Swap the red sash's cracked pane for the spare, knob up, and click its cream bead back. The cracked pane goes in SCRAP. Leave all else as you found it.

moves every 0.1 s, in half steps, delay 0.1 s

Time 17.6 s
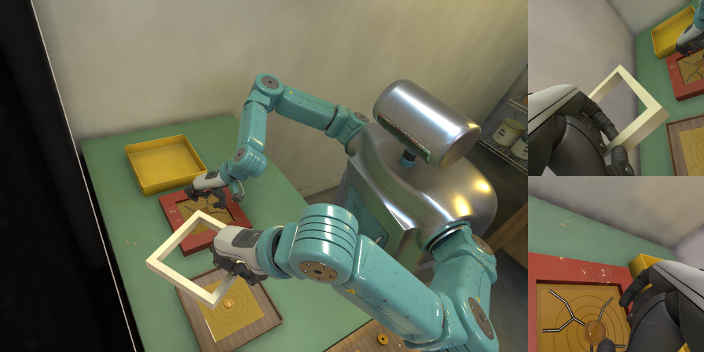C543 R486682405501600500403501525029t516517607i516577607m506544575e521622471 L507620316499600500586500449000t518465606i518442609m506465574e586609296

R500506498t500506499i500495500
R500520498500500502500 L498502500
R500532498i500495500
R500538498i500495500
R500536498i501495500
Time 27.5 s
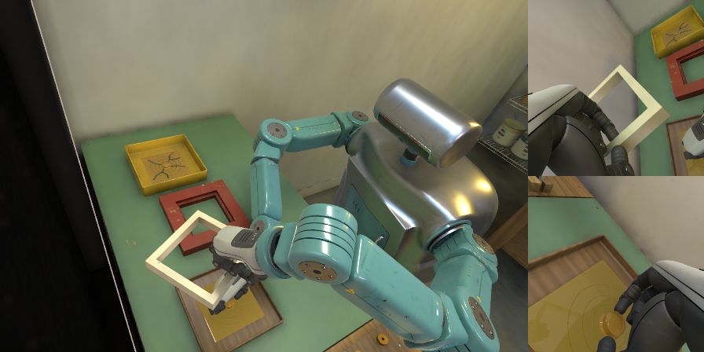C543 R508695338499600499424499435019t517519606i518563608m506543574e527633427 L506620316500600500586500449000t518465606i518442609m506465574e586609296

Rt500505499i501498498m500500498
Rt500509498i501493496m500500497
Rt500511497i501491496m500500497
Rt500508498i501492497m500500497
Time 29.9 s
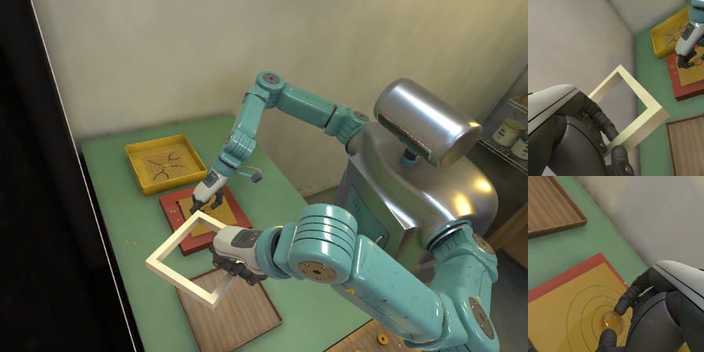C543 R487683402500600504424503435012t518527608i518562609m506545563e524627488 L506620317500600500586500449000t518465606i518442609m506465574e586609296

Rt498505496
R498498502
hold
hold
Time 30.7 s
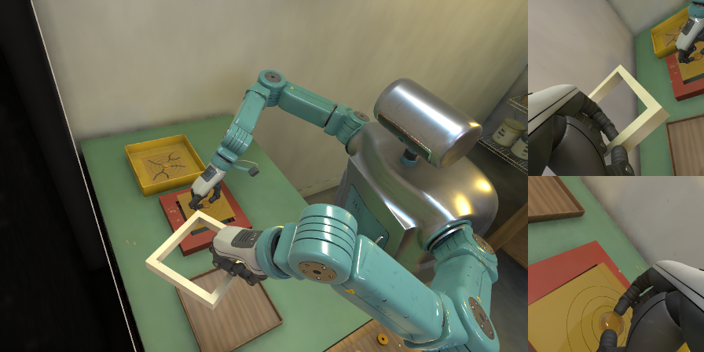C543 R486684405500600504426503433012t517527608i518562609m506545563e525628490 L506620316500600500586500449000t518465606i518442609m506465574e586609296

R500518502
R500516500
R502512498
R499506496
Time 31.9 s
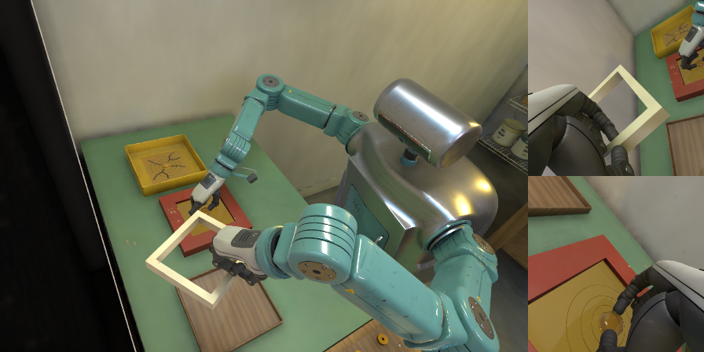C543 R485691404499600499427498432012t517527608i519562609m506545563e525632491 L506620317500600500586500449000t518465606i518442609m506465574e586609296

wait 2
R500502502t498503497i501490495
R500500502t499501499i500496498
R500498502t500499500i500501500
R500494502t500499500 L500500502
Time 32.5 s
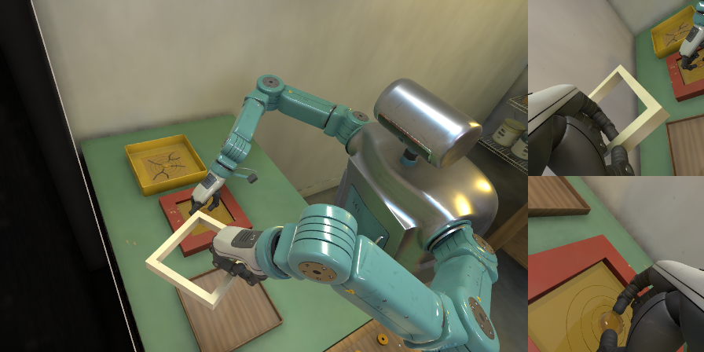C543 R485691404499600497427497432012t517527607i519563609m506545563e525633492 L506620316500600500586500449000t518465606i518442609m506465574e586609296

R500484500t500498500i500502500 L496510517500504500500
R502470500t499497500i500502500 L492526533500506500500
R506446501500506500500t499495499i499507499m500499503 L487542554500510500500
R515428504500512500500t499490500i498512499m500499506e507462505 L483554567502514500500
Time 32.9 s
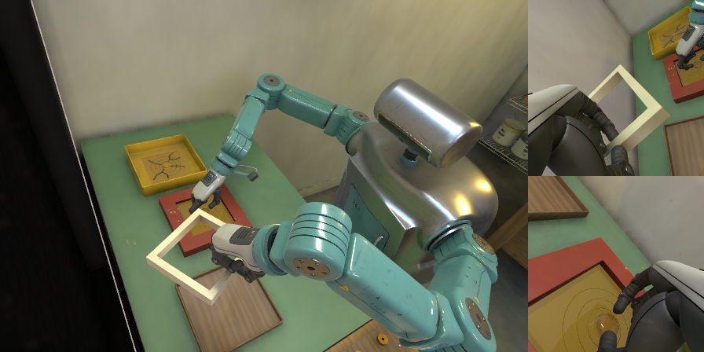C543 R486688404498600497427497432015t517525607i519565609m506545563e526631492 L506623320500600500585500448000t518465606i518442609m506465574e586610296

R529438506502522500500t498487507i497515503 L481562579502518500500
R544464510502532498500t498486513i497516512m500500506 L479568586502518500500
R548484512502536498500t499485515i498514516m500500506 L478570588502518500500
R548492512500538498500t501482510i499515512 L478570588502518500500e466530529
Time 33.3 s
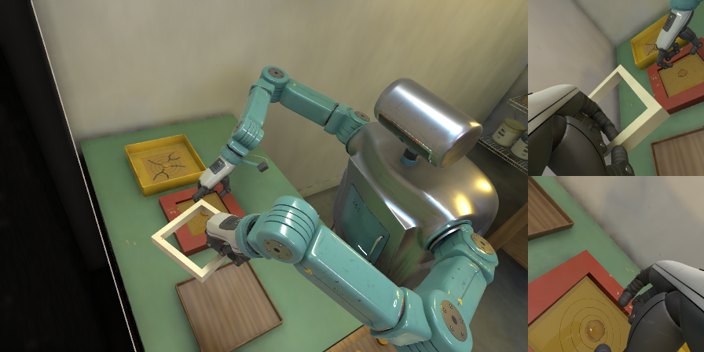C543 R491677406499600498418498443036t515511614i516582614m506544569e527625493 L502635335500600501579500438000t518465606i518442609m506465574e581616299

R550494509500538498500t501482504i500512505 L478568588502518500500e464528535
R550494511502538498500i501513499m500500501 L480568588502518500500e463530539
R550496511502538498500t500494499 L480570588502518500500e462532546
R550496511502538498500 L480570588502518500500
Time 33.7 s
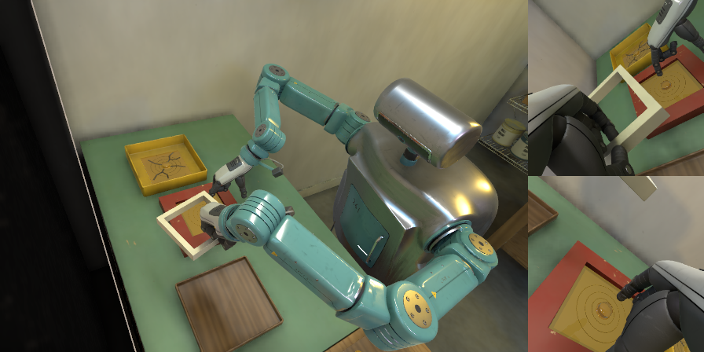C543 R503675409499600499404499471068t516489623i515602625m506543574e526622490 L496651356501600502569500427000t518465606i518442609m506465574e571625308

R550494511502538500500i500502500 L478570588502518500500
R548496512502536498500 L478570588502518500500
R546496510502534498500 L478570588500518500500
R542496510502532498500 L481568585500518500500
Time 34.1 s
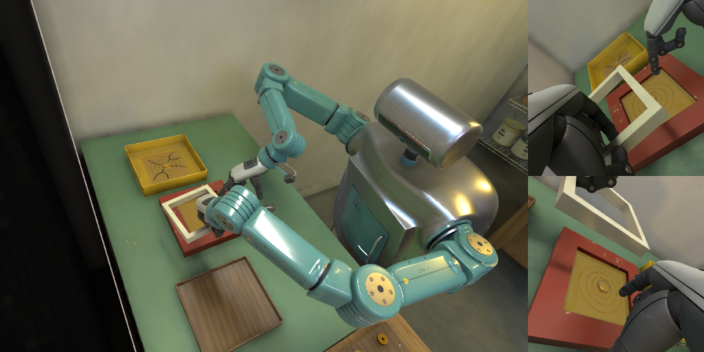C543 R513674411500600499400500497071t516488623i516606624m506543574e524619483 L492666374502600503559501419000t518465606i518442609m506465574e564632322

R533496508502526500500 L496564577502514500500
R523498505500518500500 L513560565502510500500e492526527
R512500502500510500500e500490488 L524544545e500518500
L526528527
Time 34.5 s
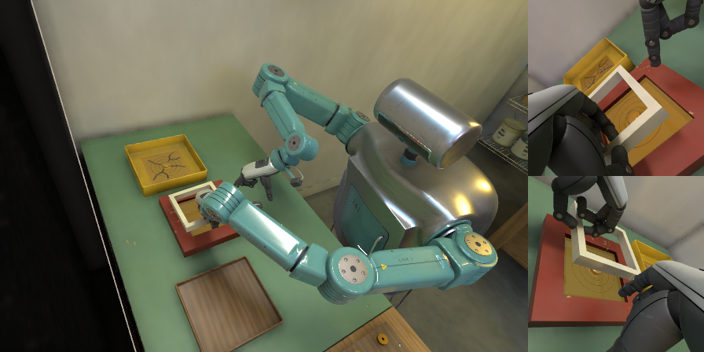C543 R519673413500600500401500512071t516488623i516605624m506543574e524618479 L491678388503600503551501414000t518465606i518442609m506465574e561637330

L517514510
hold
hold
L500498500
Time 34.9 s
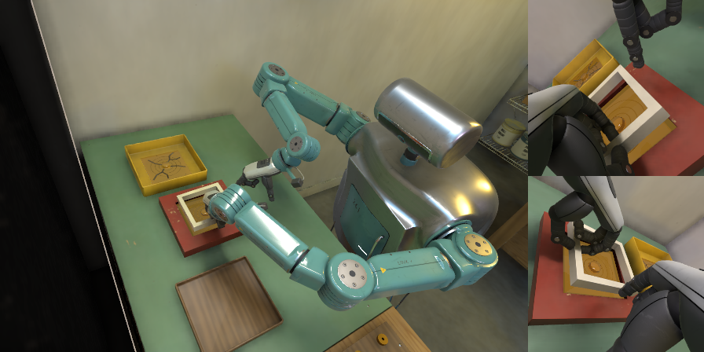C543 R519673413500600500401500514071t516488623i516605624m506543574e524616479 L495682391503600503551501414000t518465606i518442609m506465574e562639328

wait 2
L502504500
L502508500
L502512498
L500512498
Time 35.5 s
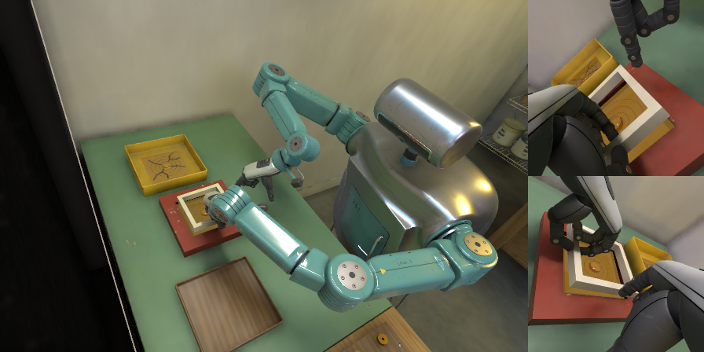C543 R519673413500600500401500514071t516488623i516605624m506543574e524616479 L495683391503600503551501414000t518465606i518442609m506465574e562640327

L500514500
R498500500 L500512500
R484502502 L498510500
R468504504 L496506501
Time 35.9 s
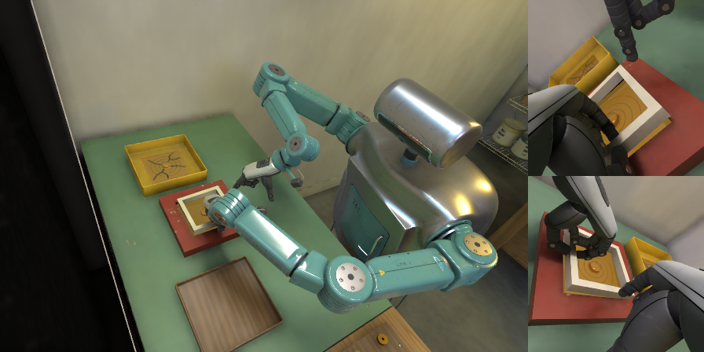C543 R519673413500600500401500514071t516488623i516605624m506543574e524616479 L495685391503600503551501414000t518465606i518442609m506465574e562641327

R454506506500498498500 L492504503
R447506507 L492502503500500502500
R445506508500498500500 L494504503
R445508508 L498506500499500504500
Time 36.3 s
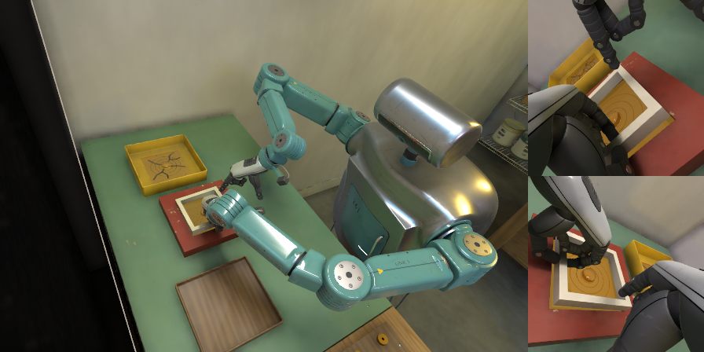C543 R509675414501600500401501513071t516488623i516605624m506543574e524619483 L494686391503600503551501414000t518465606i518442609m506465574e562642329

R445512508 L500508500497500505500
R449518509 L500510500497500505500
R456522506 L502512500496500503500
R466522505500498502500 L502512500496500503500
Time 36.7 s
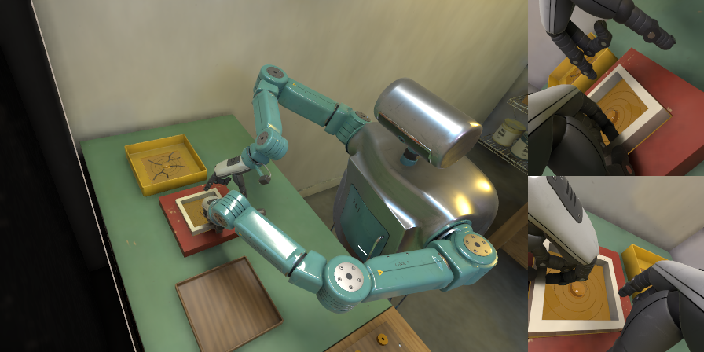C543 R498678416501600500401501513071t516488623i516605624m506543574e524621485 L494688391500600501551501414000t518465606i518443608m506465574e562642328

R480514503
hold
hold
hold
hold
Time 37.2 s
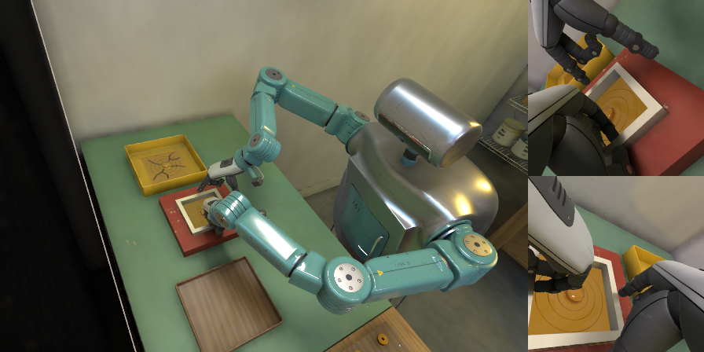C543 R495680416500600500401500512071t516488623i516605624m506543574e524623486 L494689391499600500551500414000t518465606i518443608m506465574e562643328

R498506500
R496514501498502500500
R496518501
R498516500
R500512500 L500504500
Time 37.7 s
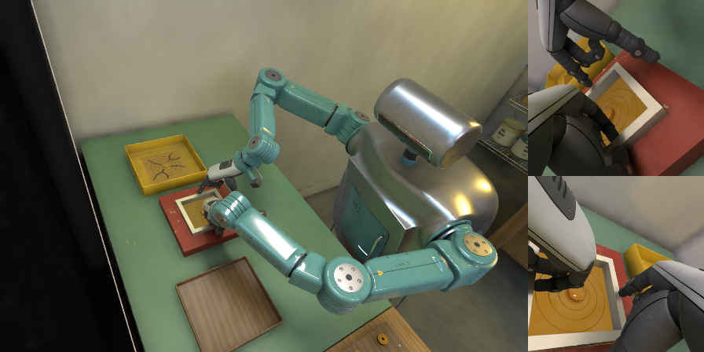C543 R494683416500600500401500513071t516488623i516605624m506543574e524625486 L494689391499600500551500414000t518465606i518443608m506465574e562643328

R500510500 L500508500
R500510500 L500510500
R500514500 L500514500
R500514500 L500516500
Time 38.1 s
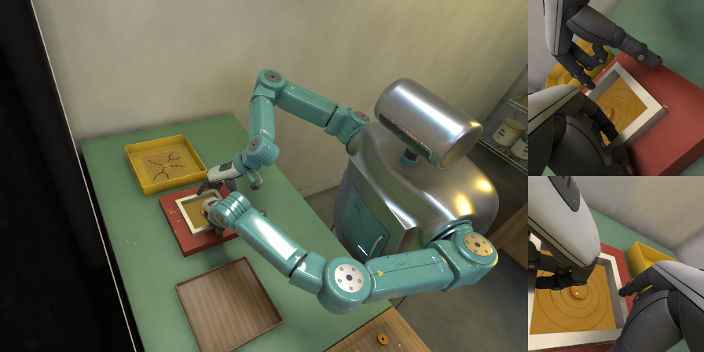C543 R494684416499600500401499513072t516488623i515606624m506543574e524625486 L494690391498600500551501414000t518465606i518443608m506465574e562643328

R498514500i500499500 L500516498
R498514500 L500516498498500498500
hold
hold
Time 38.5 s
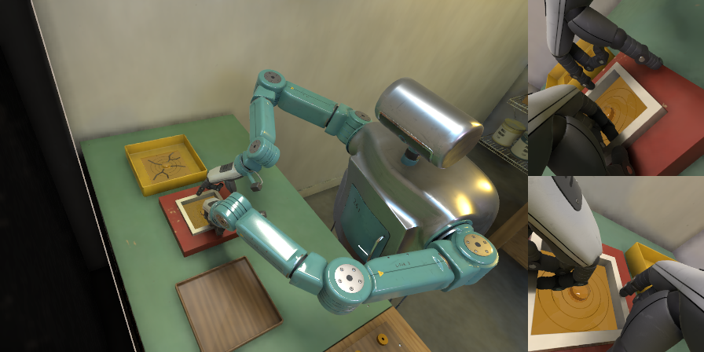C543 R494684416498600499401498513072t516488623i515607623m506543574e524626486 L494690391498600500551501414000t518465606i518443608m506465574e562643328

R498508502i501498501 L500512500
R498502502 L500508500
R498494502i501497501 L500504500
R498488502 L500502498
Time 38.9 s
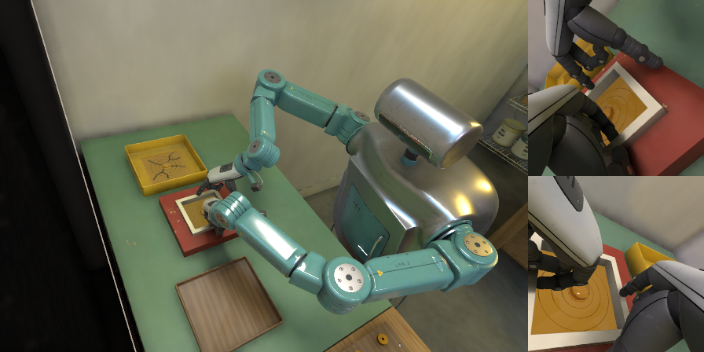C543 R494684416499600500401499513072t516488623i515606623m506543574e524626486 L494690391499600499551500414000t518466606i518443608m506465574e562643328

R500478500 L500500498
R500472500i501500500
R500474500i500501500 L500498500
R500480500i500502500
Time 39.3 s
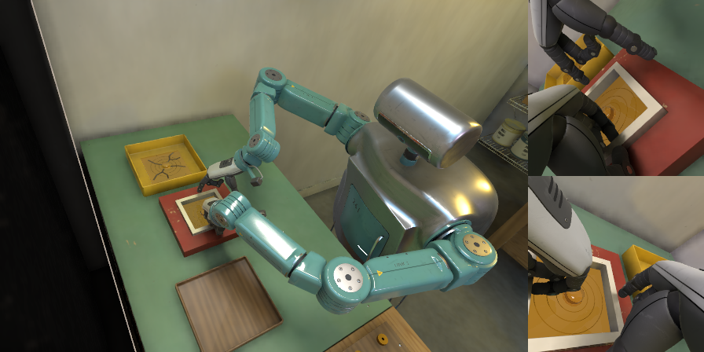C543 R494680416500600500401500513071t516488623i516604624m506543574e524624486 L494690391499600499551500414000t518465606i518443608m506465574e562643328

R500488500
hold
hold
hold
R503492510 Lt501492496i502508495
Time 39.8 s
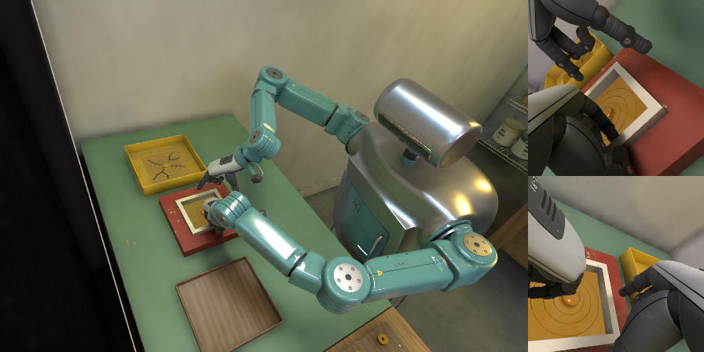C543 R494678416500600500401500513072t516488623i516606624m506543574e525623486 L494690391499600499551500414000t518465606i518443608m506465574e562643328

R505482520 Lt500500499i500501500
R508474529e516482530 Lt500501500i500499500
R509470535e519486536 Lt500502500i500498500
R509468537e521486537 L500500500t500503500i500497500
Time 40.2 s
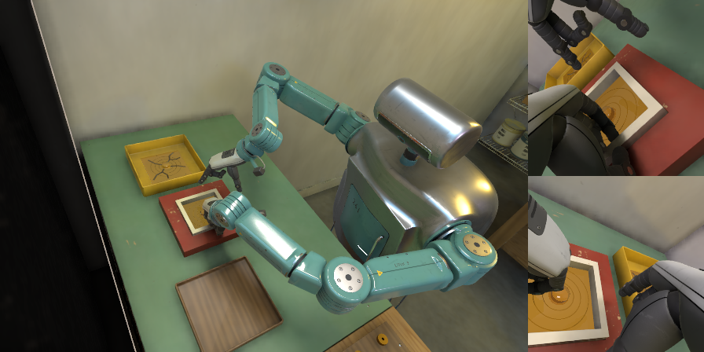C543 R495673422500600499401500513072t516488623i516606624m506543574e527620492 L494689391499600499551500414000t518467606i518442608m506465574e562643328

R509468537e521490535 Lt500503501i500497500
R509468535 Lt499508500i498491499m500497500
R509468535 L500498500t499512501i498487499m500495501
R508472531 L500484500t498516504i498483500m501495501
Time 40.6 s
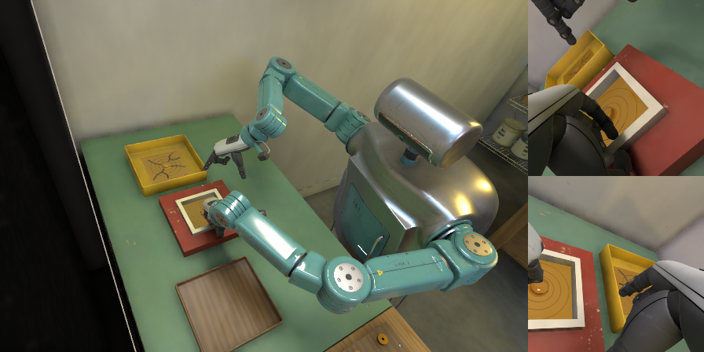C543 R497666429500600499401500513072t516488623i516606624m506543574e532619499 L494689391499600499551500414013t517475607i517433608m506462574e562643328

R507476525 L500464498t497516510i498483509m501495500
R504486516 L494440487t498515515i499486516m500496500
L486424474t499510512e499456496
L476424457i500495507e500456500
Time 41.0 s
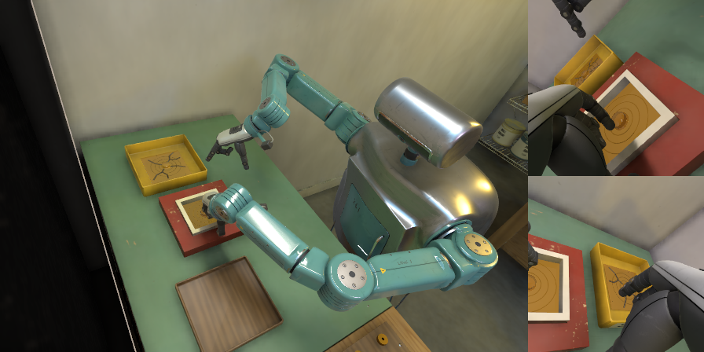C543 R498663433500600499401500513072t516488623i516606624m506543574e534618503 L493678389499600499551500414044t515494621i515413622m506457574e562637327

L470436446e499464506
L473452451e501474508
L481468466
L490484483t500501500
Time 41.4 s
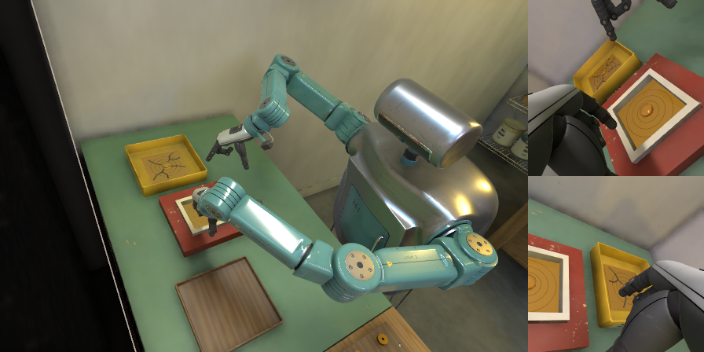C543 R498663433500600500401500513072t516488623i516606624m506543574e534618503 L488668380499600499551500414046t515495623i515411624m506457575e562632328

hold
hold
hold
hold
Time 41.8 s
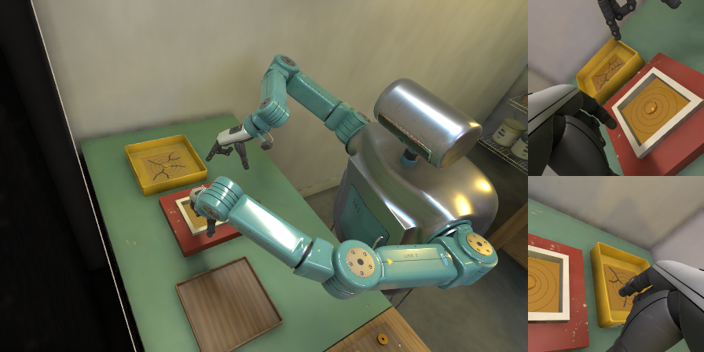C543 R498663433500600500401500513072t516488623i516606624m506543574e534618502 L487667379499600499551500414047t515496623i515411624m506457575e562631329

hold
hold
hold
hold
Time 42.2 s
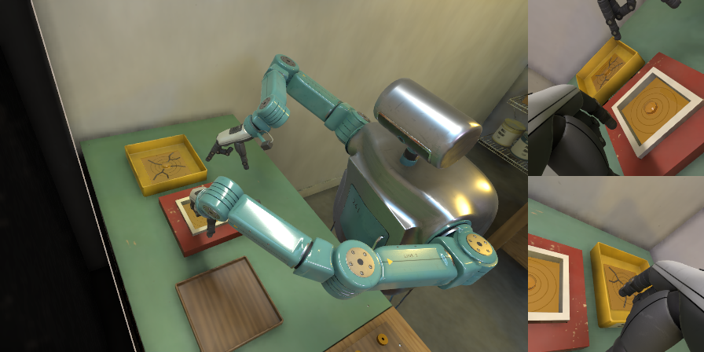C543 R498663433500600500401500513072t516488623i516606624m506543574e534618502 L487667379499600499551500414047t515496623i515411624m506457575e562631329

hold
hold
hold
hold
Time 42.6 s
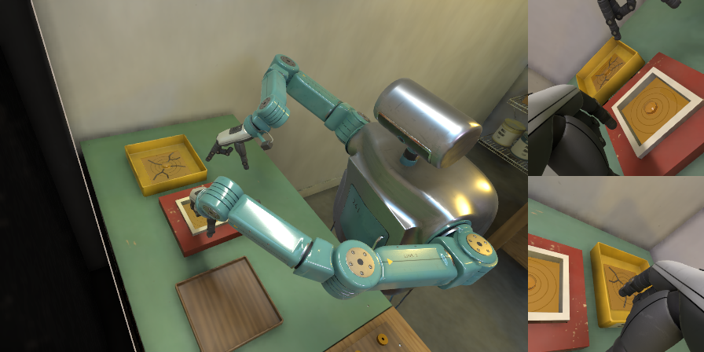C543 R498663433500600500401500513072t516488623i516606624m506543574e534618502 L487667379499600499551500414047t515496623i515411624m506457575e562631329

done
